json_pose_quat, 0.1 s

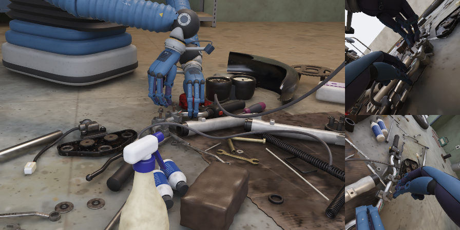R 740 -297 92, -2 11 -99, -20 -97 -10, 5, tips 18 31 144, 24 51 142, 6 51 142, -9 31 71. L 780 -208 33, 27 -34 -90, -57 70 -44, 19, tips 14 -26 145, 23 -61 143, 7 -59 143, -9 -36 58. Camera 1291 -1135 442, -50 79 -37, 84 54 3
{"right": {"position": [0.740, -0.297, 0.092], "rotation": [0.054, -0.993, 0.101, 0.017], "gripper": 0.005, "thumb": [0.018, 0.031, 0.144], "index": [0.024, 0.051, 0.142], "middle": [0.006, 0.051, 0.142], "ring": [-0.009, 0.031, 0.071]}, "left": {"position": [0.780, -0.208, 0.033], "rotation": [0.072, -0.325, 0.919, -0.212], "gripper": 0.019, "thumb": [0.014, -0.026, 0.145], "index": [0.023, -0.061, 0.143], "middle": [0.007, -0.059, 0.143], "ring": [-0.009, -0.036, 0.058]}}

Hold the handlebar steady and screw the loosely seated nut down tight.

{"right": {"position": [0.742, -0.294, 0.109], "rotation": [0.056, -0.993, 0.102, 0.015], "gripper": 0.015, "thumb": [0.024, 0.016, 0.143], "middle": [0.006, 0.052, 0.143]}, "left": {"position": [0.776, -0.211, 0.033], "rotation": [0.070, -0.321, 0.920, -0.213], "gripper": 0.004, "thumb": [0.018, -0.058, 0.141], "index": [0.020, -0.038, 0.133], "middle": [0.007, -0.046, 0.137], "ring": [-0.009, -0.035, 0.058]}}
